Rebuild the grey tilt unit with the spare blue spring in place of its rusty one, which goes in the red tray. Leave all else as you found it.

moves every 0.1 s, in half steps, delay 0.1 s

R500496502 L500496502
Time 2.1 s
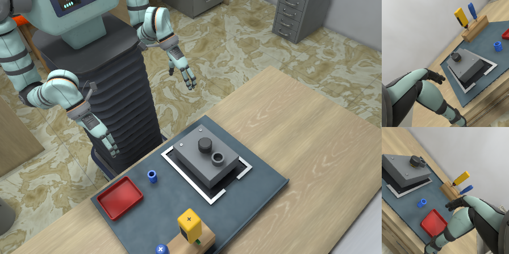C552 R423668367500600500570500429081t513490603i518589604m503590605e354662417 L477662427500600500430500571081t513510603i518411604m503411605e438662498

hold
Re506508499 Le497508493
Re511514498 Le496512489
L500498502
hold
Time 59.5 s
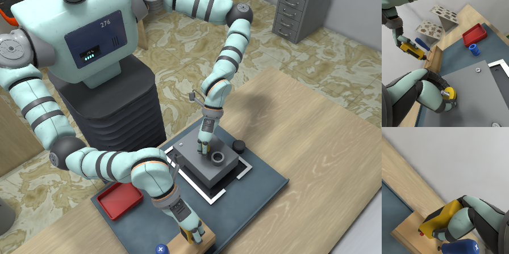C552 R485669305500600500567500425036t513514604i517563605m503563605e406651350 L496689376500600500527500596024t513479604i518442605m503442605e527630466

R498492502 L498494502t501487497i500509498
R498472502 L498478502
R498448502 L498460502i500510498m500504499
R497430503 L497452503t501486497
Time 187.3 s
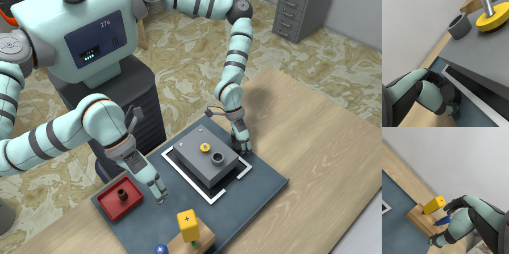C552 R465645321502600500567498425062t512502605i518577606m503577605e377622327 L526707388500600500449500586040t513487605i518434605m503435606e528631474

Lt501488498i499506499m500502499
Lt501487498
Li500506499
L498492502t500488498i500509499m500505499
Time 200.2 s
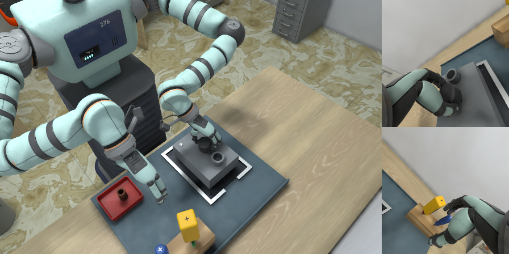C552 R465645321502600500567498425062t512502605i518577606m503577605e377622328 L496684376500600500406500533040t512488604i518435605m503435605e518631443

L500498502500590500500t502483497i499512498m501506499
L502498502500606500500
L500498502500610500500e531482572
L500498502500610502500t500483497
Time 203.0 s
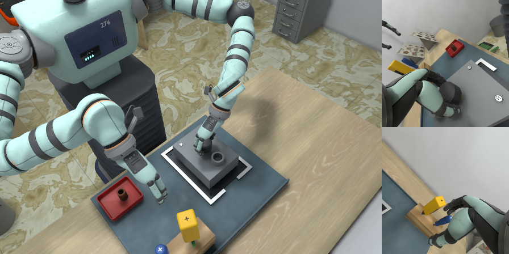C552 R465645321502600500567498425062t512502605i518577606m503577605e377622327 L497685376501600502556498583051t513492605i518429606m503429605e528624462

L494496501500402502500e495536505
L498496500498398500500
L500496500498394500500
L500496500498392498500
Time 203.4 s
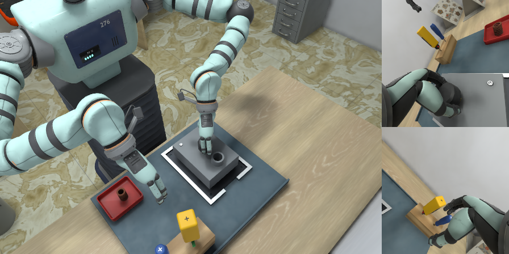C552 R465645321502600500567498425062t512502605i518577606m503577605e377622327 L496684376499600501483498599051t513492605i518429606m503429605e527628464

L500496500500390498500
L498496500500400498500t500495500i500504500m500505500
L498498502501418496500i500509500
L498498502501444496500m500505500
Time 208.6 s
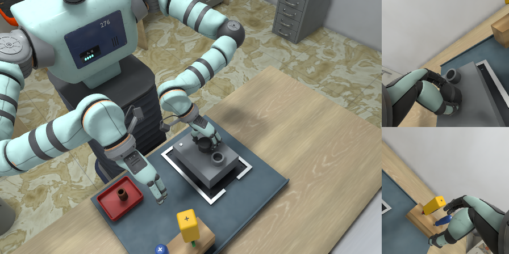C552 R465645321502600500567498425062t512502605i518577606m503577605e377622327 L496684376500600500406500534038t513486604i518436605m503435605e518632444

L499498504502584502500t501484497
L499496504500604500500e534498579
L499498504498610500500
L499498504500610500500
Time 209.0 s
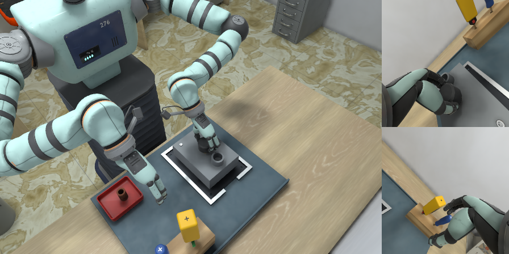C552 R465645321503600500567498425062t512502605i518577606m503577605e377622328 L496685376499600501435499576037t514486604i517436606m503436605e523633455

L499498504500610500500
L499498504500608502500
L501498504500606502500
L503498503500604502500
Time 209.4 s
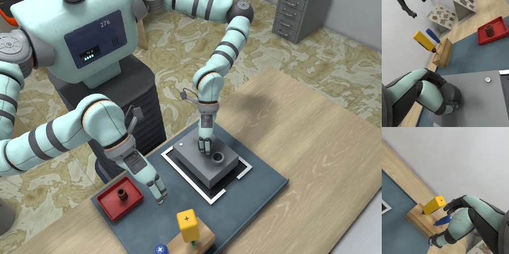C552 R465645321502600500567498425062t512502605i518577606m503577605e377622328 L496685376500600502513498599037t513485604i517435606m503436605e528627465

L502498502500606502500
L502498502500608502500t499485497i500514497
L500498502500610502500
L500498502500610500500
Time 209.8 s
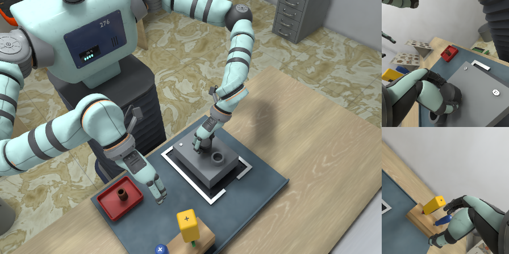C552 R465645321503600500567498425062t512502605i518577606m503577605e377622328 L496685376500600501581499559037t514485604i518435606m503436605e525629458

L500496502500610500500
L500496502500608500500
L500498502500608498500t499487498i500512498m500505499
L500496502500596498500t500495499i500505499m500502499
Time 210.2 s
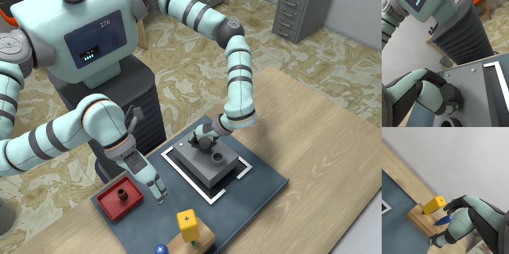C552 R465645321502600500567498425062t512502605i518577606m503577605e377622328 L496685376500600500598500479037t513485604i518436606m503436605e516630440

L500496500500574498500t500501500i500499500m500499500
L500496502500510498500
L500496502500438498500t500502500i500499500m500498500e529502535
L501498504500402500500t500502500i500498500m500498500
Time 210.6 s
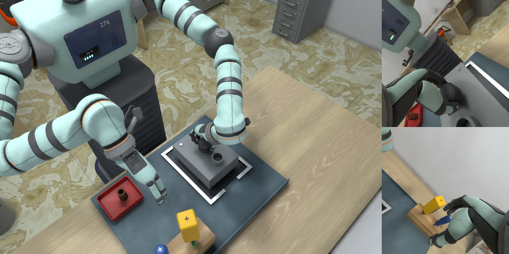C552 R465645321503600500567498425062t512502605i518577606m503577605e377622328 L496685376500600500579500439041t513487604i518434606m503434605e509628430

L501498504500392500500t500504500i500495500m500496500
L499496504500390500500t500504500m500496500
L499496504498390502500e544500589
L500496502498390502500
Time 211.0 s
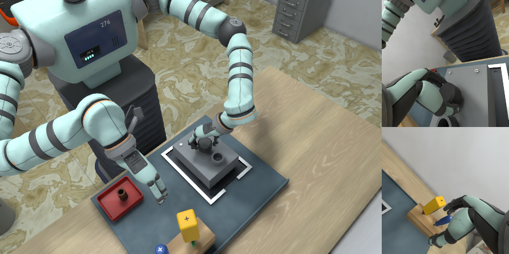C552 R465645321502600500567498425062t512502605i518577606m503577605e377622328 L496685376501600501599499513048t513491604i518430606m503431605e520630447

L500498502500392500500
L500498502500394500500
L498496502498398500500
L495496503498404502500e506496520
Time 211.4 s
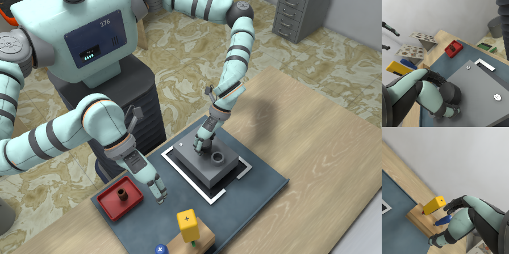C552 R465645321502600500567498425062t512502605i518577606m503577605e377622328 L497685376501600502557498582050t513492604i518429606m503429605e527625462

L496496501498404502500e496536509
L498496500498398500500
L500496500498394500500
L500496500498392498500
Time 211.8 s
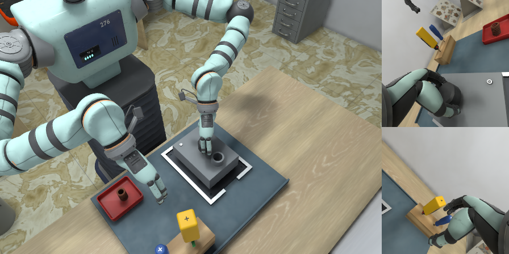C552 R465645321502600500567498425062t512502605i518577606m503577605e377622328 L496685376499600501486498599050t513492604i518429606m503429605e527628464

L498496500500390498500
L498496500500398498500t500494500i500505500m500505500
L498496500501416496500e469498428
L500496502501440496500t500494500m500505500
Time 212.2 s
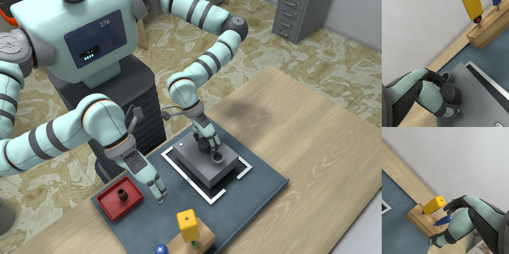C552 R465645321502600500567498425062t512502605i518577606m503577605e377622328 L496685376498600499418499558049t513491604i518430606m503430605e521633451

L500496502500472498500t500495500i500505500m500505500
Lt501498500i500501500m500501500
Lt501493499i500504499m500501499
Lt502487498i499507499m500503499
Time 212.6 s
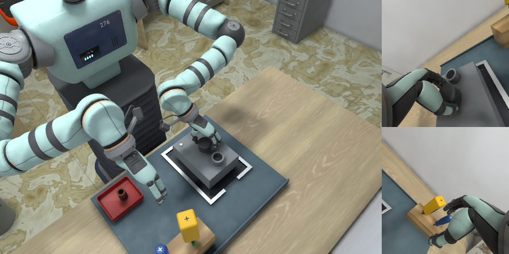C552 R465645321503600500567498425062t512502605i518577606m503577605e377622327 L496684376500600499406500534040t512488604i518435606m503435605e518632444

L500498502t502483497i499510498m500504499
L500498502502504500500t502485498i499508499
L500498502502540500500t502484497i500509498
L500498502500584500500t502490499i500505499m501501500
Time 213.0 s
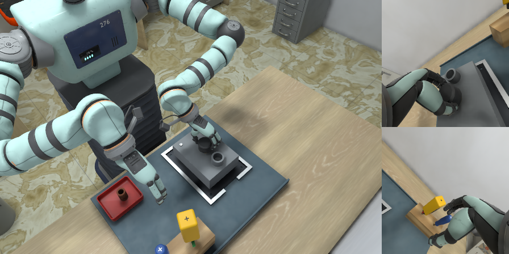C552 R465645321503600500567498425062t512502605i518577606m503577605e377622328 L496685376500600500408500539038t512486604i517436605m503436605e518632444

L502498502500604502500t502488498i500507499m501502499
L502498502500610502500t502487498i500508499
L500498502498610500500t501485497i500509498m500503499e525474563
L498498502500610500500t499485498i500509499
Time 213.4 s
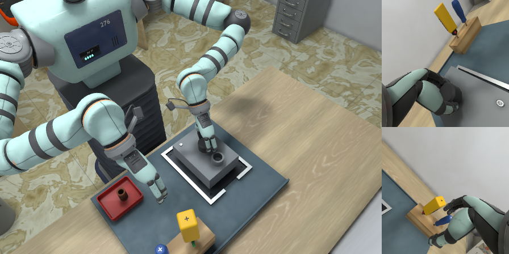C552 R465645321502600500567498425062t512502605i518577606m503577605e377622328 L496685376499600501463499593038t513486604i518435605m503436604e525632460

L498498502500608502500
L500498502500604502500i499510499
L500498500500604502500
L500498500500606502500
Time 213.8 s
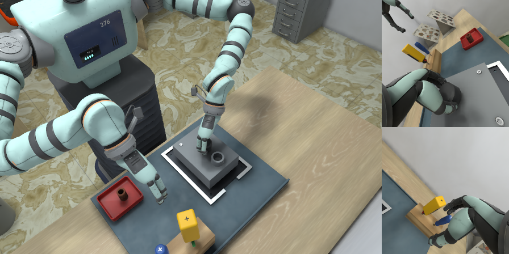C552 R465645321502600500567498425062t512502605i518577606m503577605e377622328 L496685376501600502542498591037t512485604i518434605m503435604e528625465

L498498500500608502500
L498498502500610502500
L498498502500610502500
L498498502502610500500
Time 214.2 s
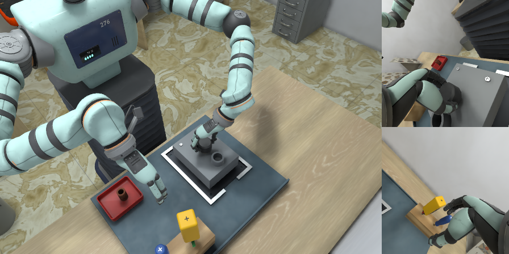C552 R465645321502600500567498425062t512502605i518577606m503577605e377622328 L497685376500600500595499530037t512485605i518434605m503435605e524630454

L496498501502608500500
L496498501500608500500t500489498i500510499
L497498503500596500500t500495500i500504500m500502500
L497498503500574498500t500501500i500499500m500499500
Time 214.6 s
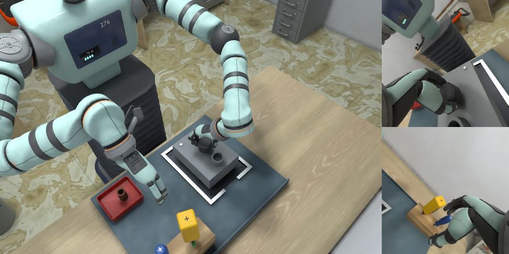C552 R465645321502600500567498425062t512502605i518577606m503577605e377622328 L496685376500600500587500452037t512485605i518435605m503435605e513629435

L497498503500510498500i500498500
L499498504500438498500t500501500i500498500m500498500
L501498504500402500500t500501500i500497500m500497500e549508566
L501498506500392502500t501504500i500495500m500495500
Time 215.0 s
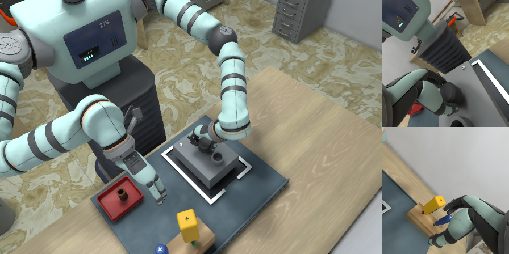C552 R465645320503600500567498425062t512502605i518577606m503577605e377622328 L496685375501600500592499462042t511488605i518432606m503434605e512629433

L499496504500390502500t502505500i500495500
L500496502500390500500i500498500
L500496502500390500500t501502500i500501500
L498496502498390502500m501500501e530476570
